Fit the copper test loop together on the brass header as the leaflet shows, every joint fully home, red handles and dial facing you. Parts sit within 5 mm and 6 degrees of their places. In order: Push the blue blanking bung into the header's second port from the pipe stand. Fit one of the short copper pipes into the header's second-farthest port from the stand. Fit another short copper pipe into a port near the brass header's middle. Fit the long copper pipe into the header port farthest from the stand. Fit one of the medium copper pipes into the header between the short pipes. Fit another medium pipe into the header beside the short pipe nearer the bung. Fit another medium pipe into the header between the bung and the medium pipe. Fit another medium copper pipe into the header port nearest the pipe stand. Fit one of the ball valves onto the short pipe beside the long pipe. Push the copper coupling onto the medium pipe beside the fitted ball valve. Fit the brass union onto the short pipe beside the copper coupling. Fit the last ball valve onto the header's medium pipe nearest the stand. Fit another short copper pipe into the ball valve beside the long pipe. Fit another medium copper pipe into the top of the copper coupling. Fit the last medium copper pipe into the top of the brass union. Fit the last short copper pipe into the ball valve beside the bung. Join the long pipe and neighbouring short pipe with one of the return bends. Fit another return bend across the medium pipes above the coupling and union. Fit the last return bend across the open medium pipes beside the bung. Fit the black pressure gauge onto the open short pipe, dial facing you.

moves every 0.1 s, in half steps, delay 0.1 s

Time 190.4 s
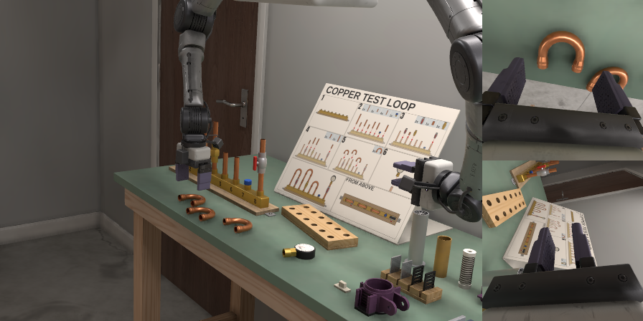C515 R586589566443500582500400500026e594522484 L471635671500600500562499421094e467522718

hold
L500500500
hold
L500502500
L500516500501494502500
L499530498501490502500
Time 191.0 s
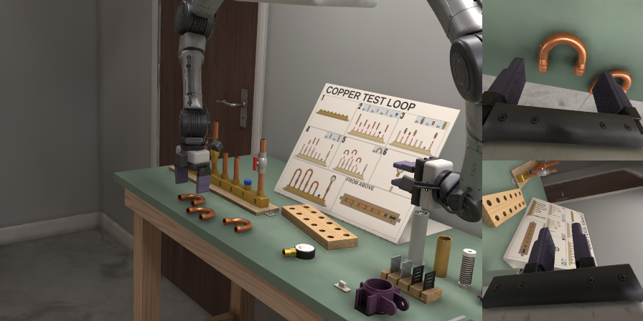C515 R586589566443500582500400500026e594522484 L471636671500600500563500422094e467523717

L501538497500494500500
L500536500
L501532502
L500524500
L498512501
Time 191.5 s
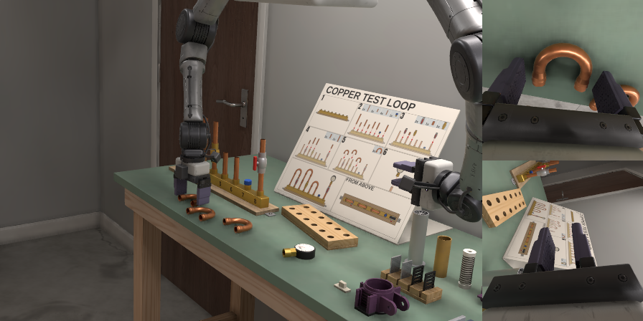C515 R586588566443500582500400500026e594522484 L471646671500600500566500425094e469529712

hold
L500500500
L502500499500498500460
L500500500500498500460
L500500500500500500460
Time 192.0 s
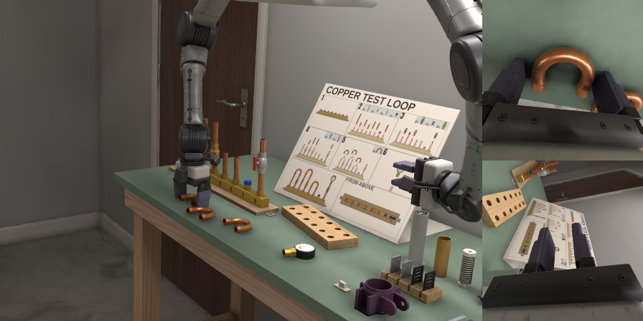C515 R586589566443500582500400500026e594522484 L471646671500600500566500425094e469530712

hold
L500500500500500500460
L500500500500500500490
L500500500500500500490
L500500500500500500490
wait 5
L499480503
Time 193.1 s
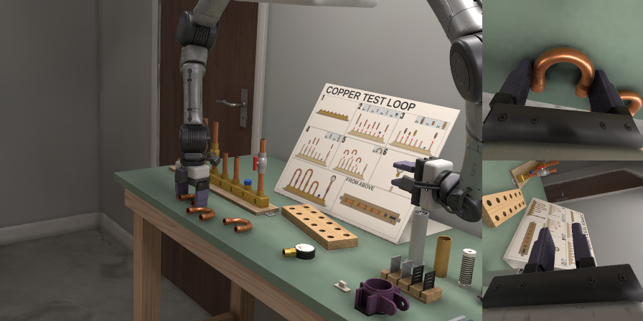C515 R586589566443500582500400500026e594522484 L471646671500600500566500425078e469530712

L497458511504500495500
L492440537514502480500
L489428560524504465500
L488420574533504453500e444434515
L491418580537506445500e457444509
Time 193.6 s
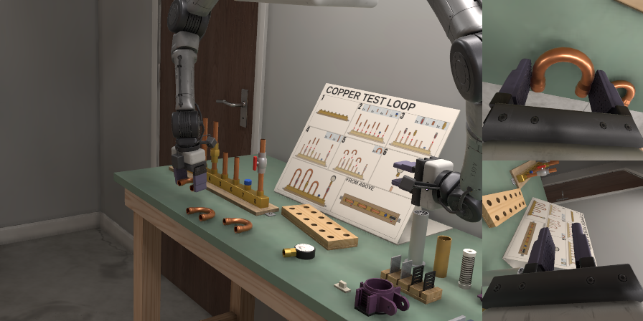C515 R586589566443500582500400500026e594522484 L469632680517598513565499424078e458515717

L492420581539506444500
L491422587541504443500
L491428591542504445500
L494434596542504445500
L496442600540504446500
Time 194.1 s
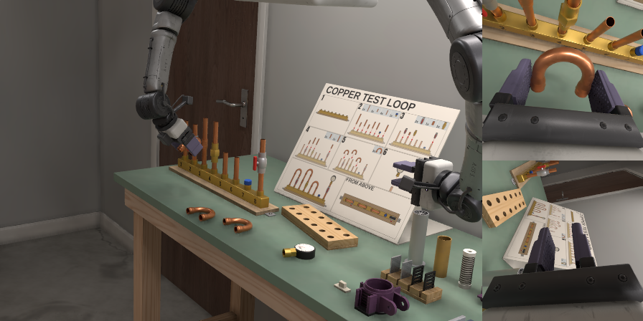C515 R586589566443500582500400500026e594522484 L467611704562566543560496420078e451507717

L495446603540502446500
L496452604543502447500
L496456604542500450500
L497464597535500456500
L498472587527500468500
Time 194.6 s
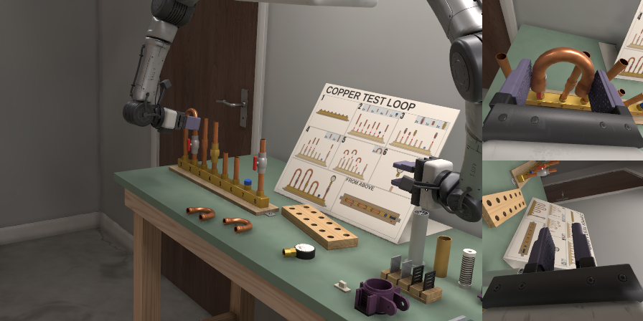C515 R586588566443500582500400500026e594522484 L466598732582511556556499417078e452516712

L499482566515498482500
L499490542
L499496522
hold
hold
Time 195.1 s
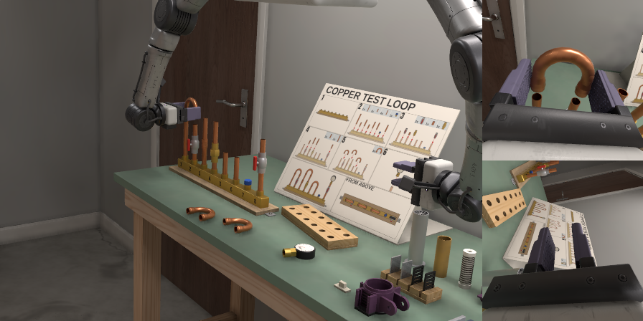C515 R586589566443500582500400500026e594522484 L466594745583496556556500417078e454519711

hold
L500510500502500499500
L500520500
L501522497
L500516500
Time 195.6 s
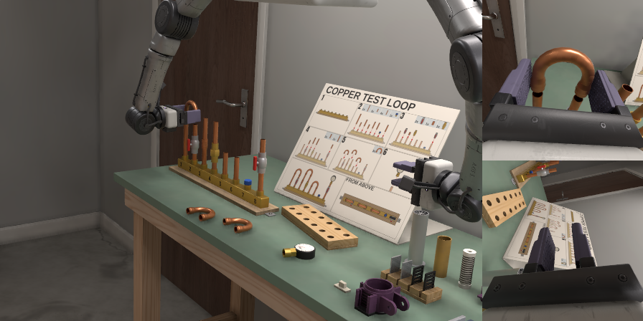C515 R586588566443500582500400500026e594522484 L466597744583495556556500417078e455524707

L498514501500500500500
L500514500
L500516500
L500516500
L500516500
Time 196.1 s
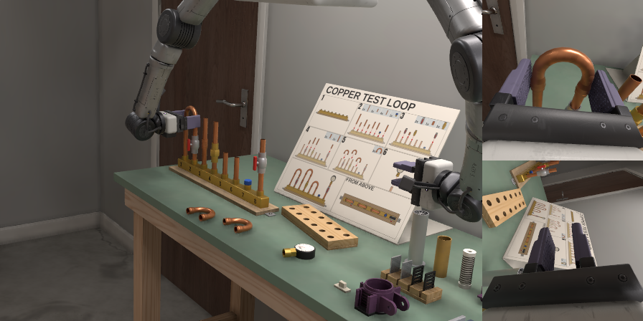C515 R586589566443500582500400500026e594522484 L466602744583495556556500417078e457530702

L500514500
hold
hold
hold
L502500499500500500500
hold
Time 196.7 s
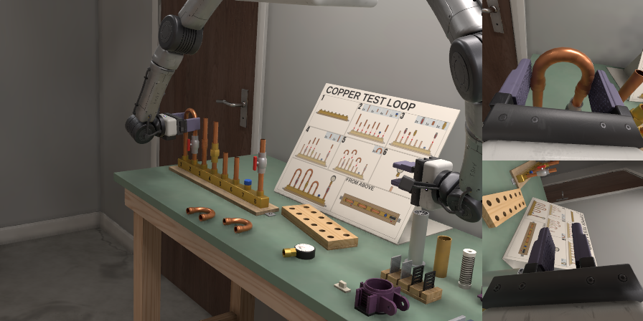C515 R586589567443500582500400500026e593522484 L466603745583494556556500417078e458532700

hold
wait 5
L500500500500500500513
hold
hold
hold
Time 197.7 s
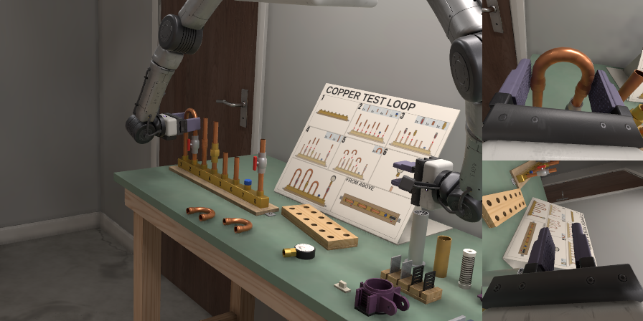C515 R586589566443500582500400500026e594522484 L466603745583494556556500417087e458532700

hold
hold
L496498498
L481494488
L468492473498500501503
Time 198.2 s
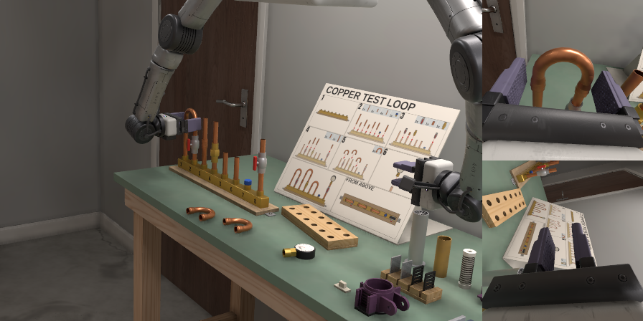C515 R586588566443500582500400500026e594522484 L464602744583494556556500417091e457531700

L464492451494500506500
L473496439491500512500
L490508432484500521500
L506518427480500528500
L515524426477502532500
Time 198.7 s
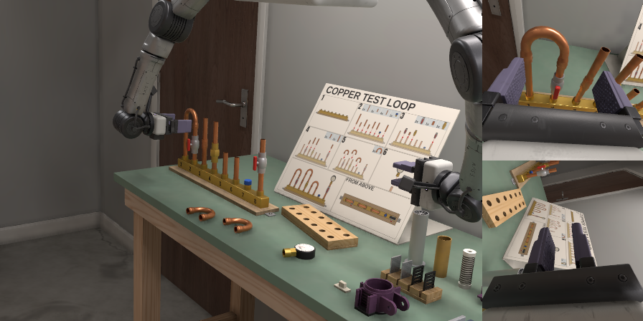C515 R586589566443500582500400500026e594522484 L459603727581513556557499418094e450521706

L517526427476502530500
L519528426476500530500
L522528427477500532500
L520526428477502532500
L518526429476502530500
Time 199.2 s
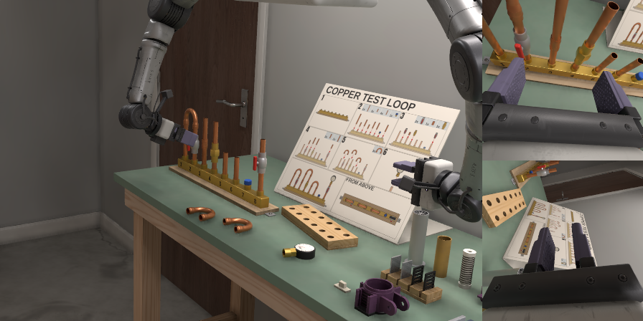C515 R586588566443500582500400500026e594522484 L464610707572548550557498418094e449513711

L518528429476500530500
L520528428476500530500
L517526427476500530500e510502508
L517524427479498531500
L517524427479498531500
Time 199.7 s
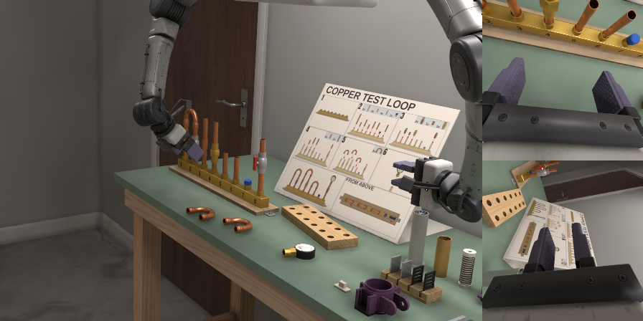C515 R586589567443500582500400500026e594522484 L469617687553576537559498419094e451513713

L516524425476500530500
L517524427476500530500
L518524429477498532500
L516524428477498532500
L515522426479498531500
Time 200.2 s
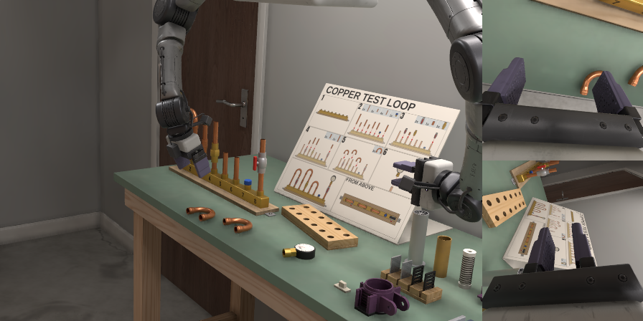C515 R586589566443500582500400500026e594522484 L474624667527595518561498420094e454518711

L515522426479498531500e532540491
L516524425478500529500
L517530427480500526500
L515534431485498523500
L513534455
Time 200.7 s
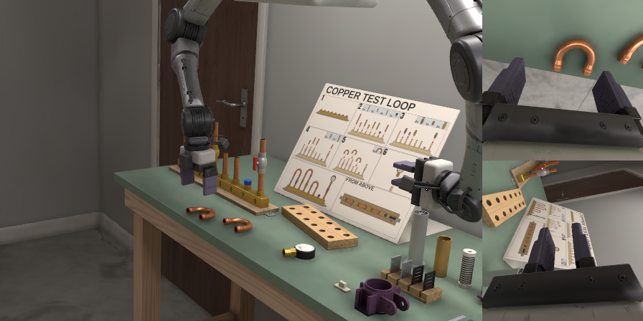C515 R586589566443500582500400500026e594522484 L478632647502600501562500421094e463531706

L507528480498500504500
L499514494
L500504500
hold
hold
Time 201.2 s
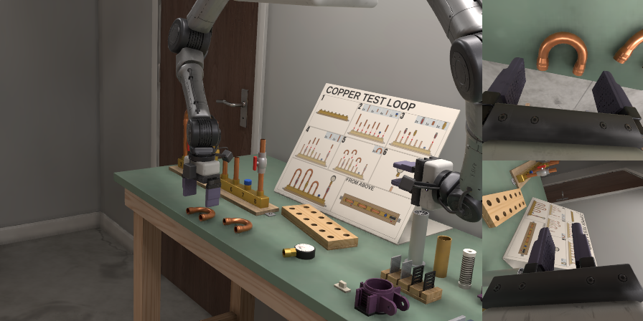C515 R586589566443500582500400500026e594522484 L479636644500600500562500421094e464534703

L500516500
L500532500
L501538497
L500536500
L500530500
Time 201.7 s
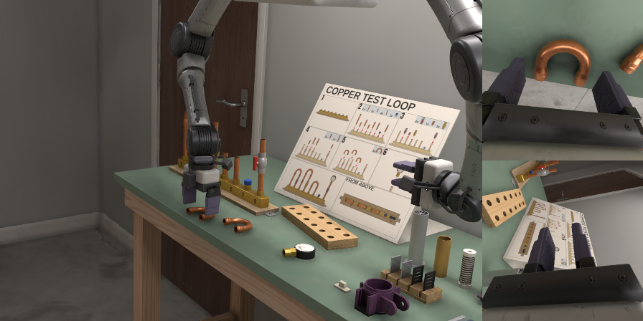C515 R586588566443500582500400500026e594522484 L479643644500600500562500421094e466538699

L500524500
hold
L500504500
L500500500500502500460
L500500500500502500460
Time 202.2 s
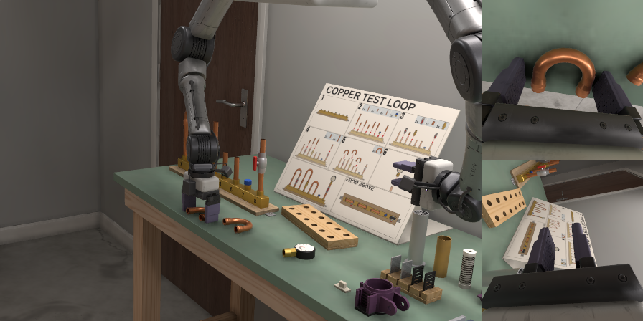C515 R586589566443500582500400500026e594522484 L479647644500600500561500421094e467540698

L500500500500500500460
hold
L500500500500500500460
L500500500500500500490
L500500500500500500490
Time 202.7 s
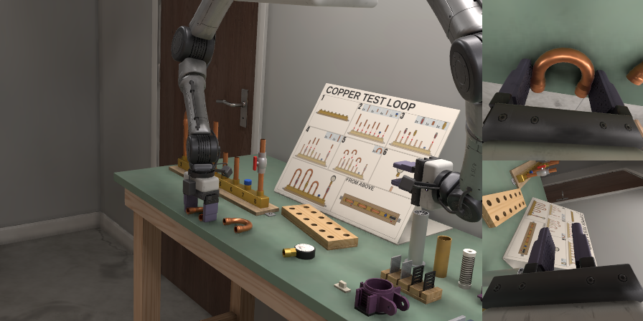C515 R586589566443500582500400500026e594522484 L479647644500600500561500421078e467540698

L500500500500500500490
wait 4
L499478503502500499500
L501452509504500495500
L500434532512500481500
L506426557522502466500
L506426578530502457500
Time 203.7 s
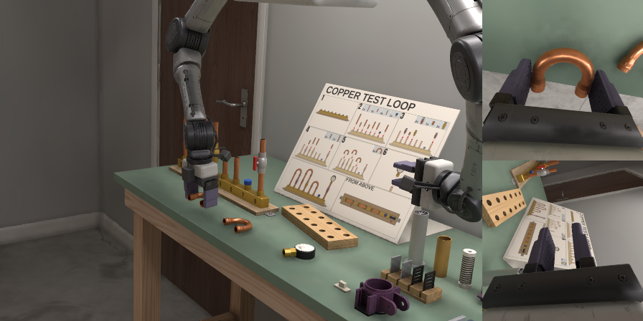C515 R586588566443500582500400500026e594522484 L479633651513599509561499420078e460531704

L508432588534502452500
L508434593535502449500e471450526
L508434593535502449500
L509432594535502449500
L507432594536502451500
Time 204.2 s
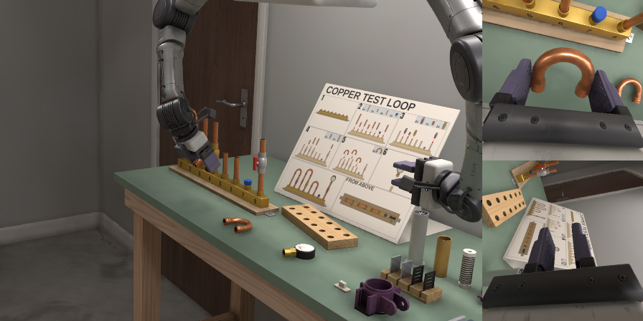C515 R586588566443500582500400500026e594522484 L481615675554575537558498419078e452517711

L505432595538502450500
L504432593538502450500
L503430591536502451500
L503430591536500451500
L501430592536500451500
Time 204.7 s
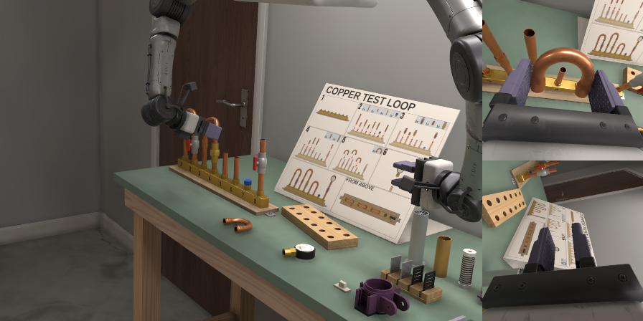C515 R586589566443500582500400500026e594522484 L483596701579528554556499417078e450511714

L501434588534500455500
L499450577525500467500
L499470561514500480500
L499492538507500491500
L500508519
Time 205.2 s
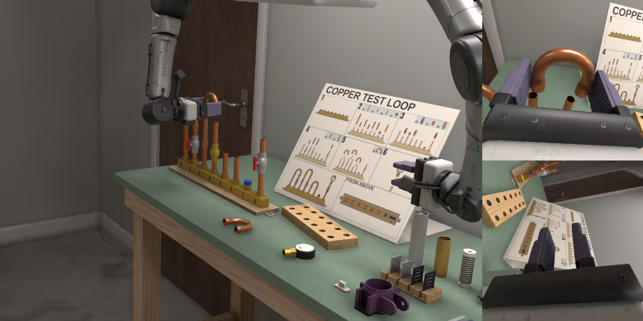C515 R586589567443500582500400500026e594522484 L482585719583496556556500417078e451509716

L501510506
L501504502500498500500
hold
hold
L500512500
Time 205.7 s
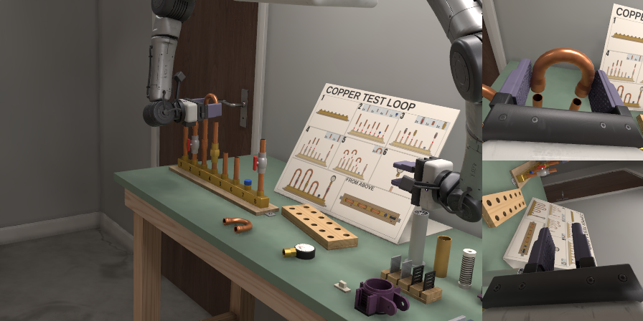C515 R586589566443500582500400500026e594522484 L483586720582495556556500417078e451510716

L500520500499500498500e510520494
L500520500
L500516500
L500514500
L500514500
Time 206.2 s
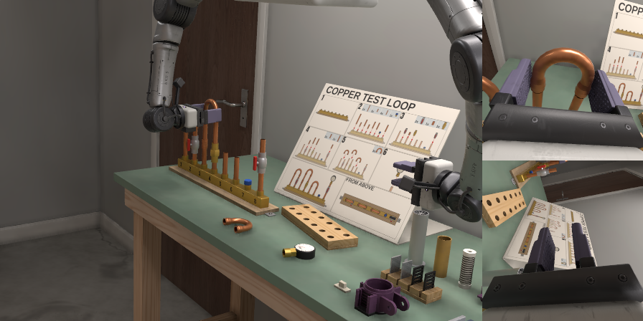C515 R586589566443500582500400500026e594522484 L482591720583495556556499417078e453514714

L500516500
L500516500
L500516500
L500514500
L500508500
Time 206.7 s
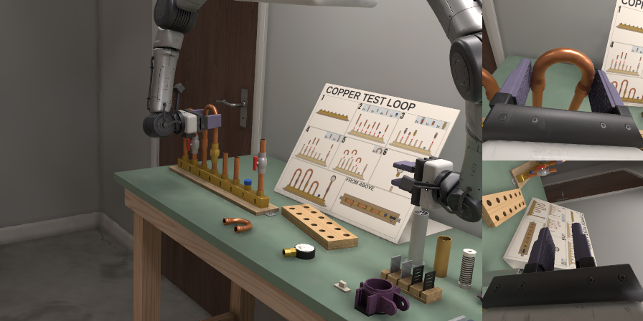C515 R586588567443500582500400500026e594522484 L482595720582494556556499417078e454518711

hold
hold
hold
hold
L502500499500500500500
hold
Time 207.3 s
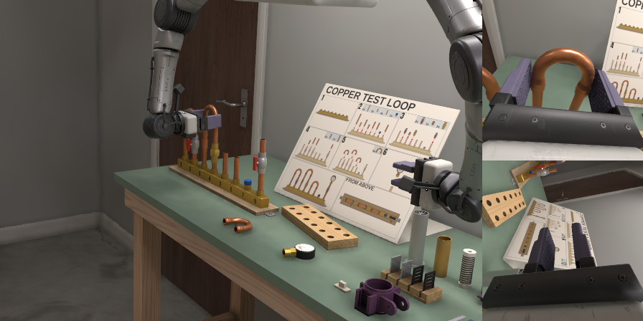C515 R586589567443500582500400500026e593522484 L483595720582494556556499417078e454518711

hold
hold
L500500500
hold
hold
hold
L500500500500500500513
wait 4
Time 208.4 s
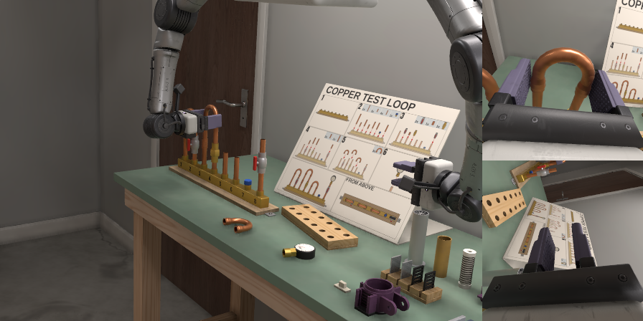C515 R586588566443500582500400500026e594522484 L483595720582494556556499417088e454518711

hold
hold
L488502491
L471506478498500501503
L462510460497502506500
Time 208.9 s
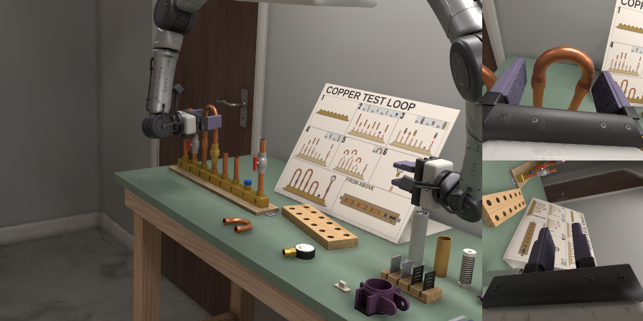C515 R586588566443500582500400500026e594522484 L480595718582495556556499417091e453519710

L470514446494500510500
L487520435490500518500
L507526429483500526500
L518528432481500530500
L521530434482502532500
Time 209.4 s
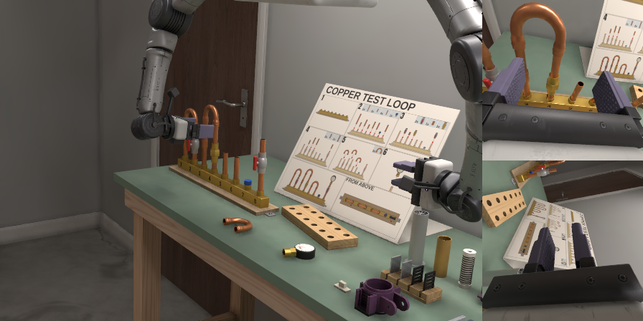C515 R586588566443500582500400500026e594522484 L478601700581517556556500417094e450519707

L524530435480502533500
L525530436480500533500
L524528435480502533500
L525528432480502533500
L526528434480502533500
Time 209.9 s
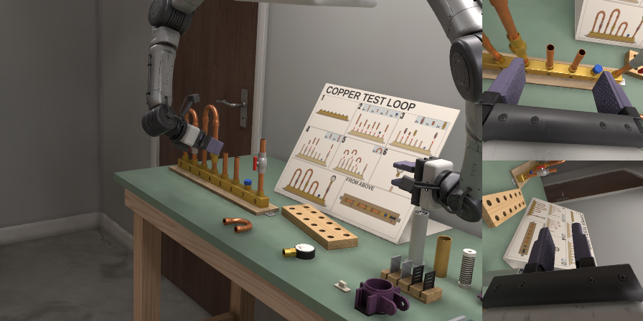C515 R586589566443500582500400500026e594522484 L484609682571551548555503417094e450519707

L526530434479502531500
L523528433479502531500
L521528434480502533500
L523526433480502533500
L523526433479502531500
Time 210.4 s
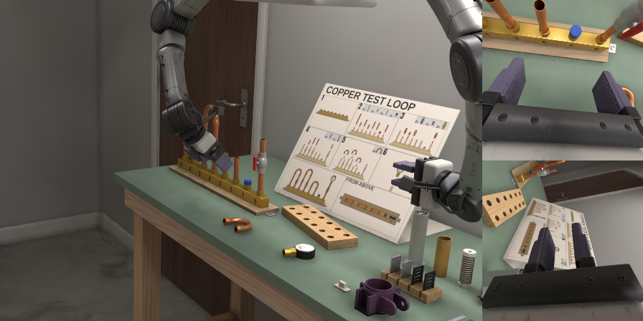C515 R586589566443500582500400500026e594522484 L491617664551578535553503415094e453524705

L522526431477502532500
L520526432480502533500
L520524432480502533500e532540483
L522524431479500531500
L523526433479500531500
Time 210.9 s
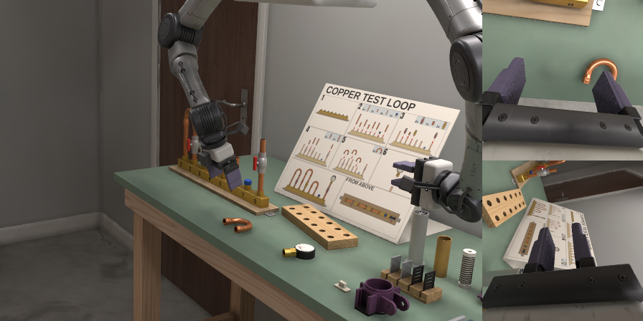C515 R586589566443500582500400500026e594522484 L497624645525595517551502414094e460534700

L520526432478502534500
L521528434481502530500
L523534433484502524500
L517536446489502516500
L509532469495500508500
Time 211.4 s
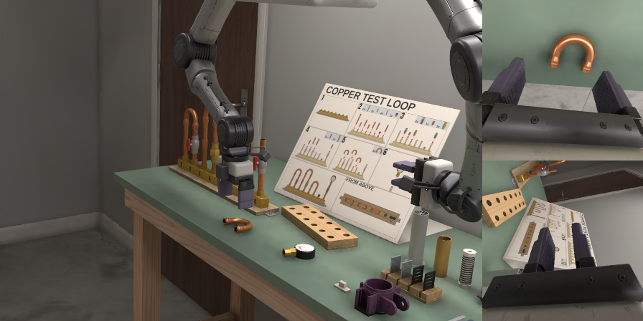C515 R586588566443500582500400500026e594522484 L502633627501600501549500413094e471545690

L504522491
hold
L502502499
L500500500
hold
L498510501
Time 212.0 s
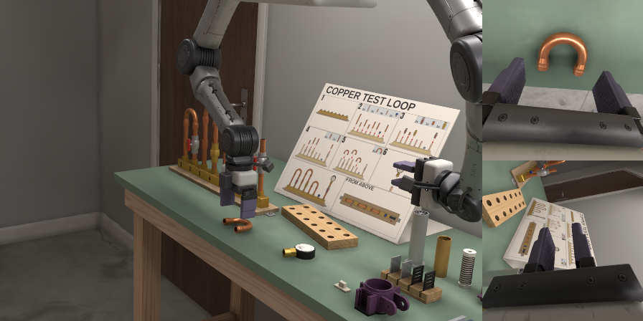C515 R586589566443500582500400500026e594522484 L503636626500600500549500413094e472547688

L500526500
L502534499498500501500
L502536499
L500534500
L500528500
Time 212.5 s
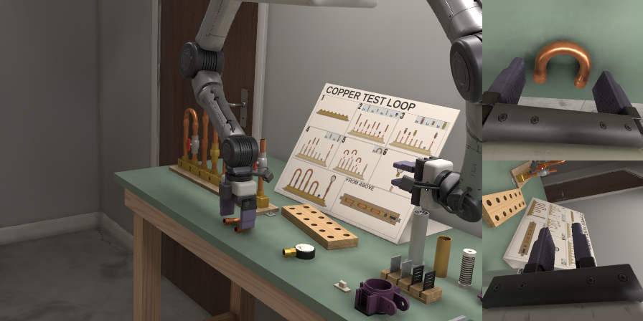C515 R586589566443500582500400500026e594522484 L503644626500600500549500413094e475549685

L500518500
hold
hold
L498500501500500500460
L500500500500500500460
L500500500500500500460
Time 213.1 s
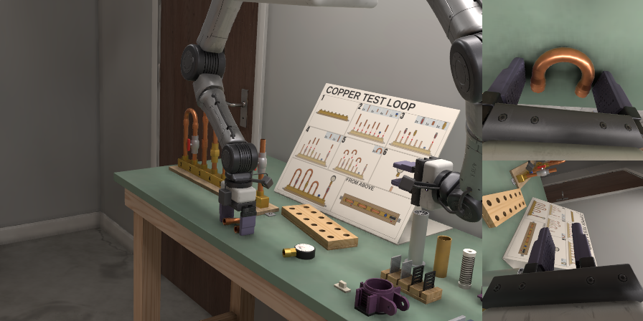C515 R586589566443500582500400500026e594522484 L503647626500600500549500413093e476550684

L500500500500500500460
L500500500500500500460
L500500500500500500490
L500500500500500500490
L500500500500500500490
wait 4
L499480505502500499500
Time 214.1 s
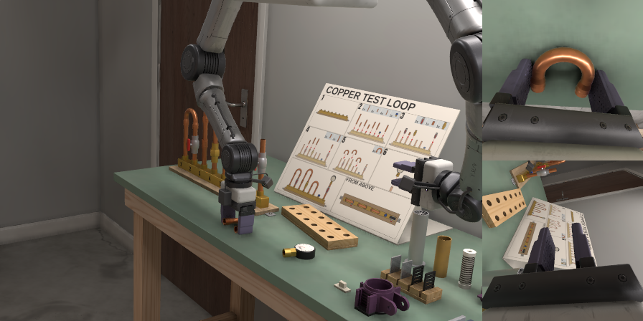C515 R586589566443500582500400500026e594522484 L503647626500600500549500413078e476550684

L496460514504500495500
L493446535514500480500
L491436559525498464500
L487430573533498453500
L488430579535498445500
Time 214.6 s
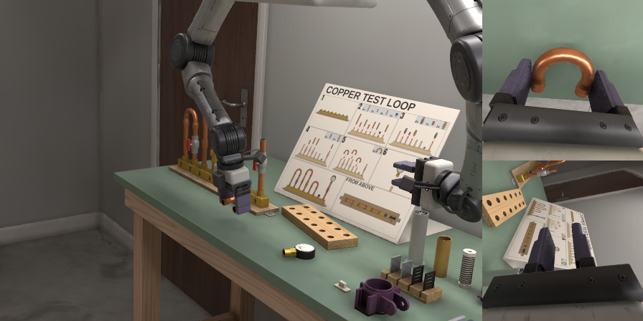C515 R586589566443500582500400500026e594522484 L501631637523596516550503414078e464541692

L490430582537496441500
L490432585537496441500e463458524
L492436588537498441500
L495442594537498441500
L497448597535498442500
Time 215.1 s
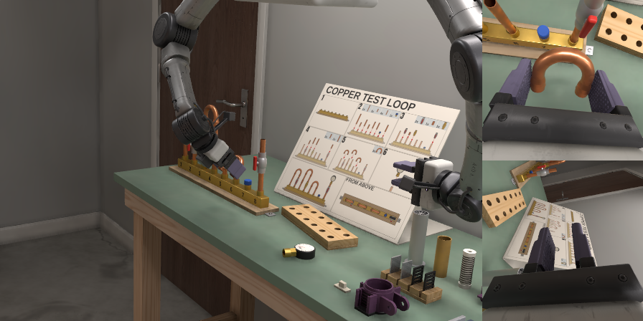C515 R586589566443500582500400500026e594522484 L499613661566560545554503416078e454530698

L501456599535498442500
L503464600535498442500
L502470598535500445500
L501482592529500455500
L502494578520498467500e523516503
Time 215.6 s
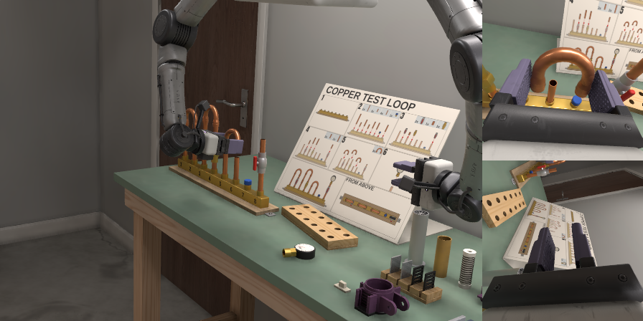C515 R586589566443500582500400500026e594522484 L499604688583505555555500417078e455530700

L503508549510498482500
L503518524
L498514508
L499506503
hold
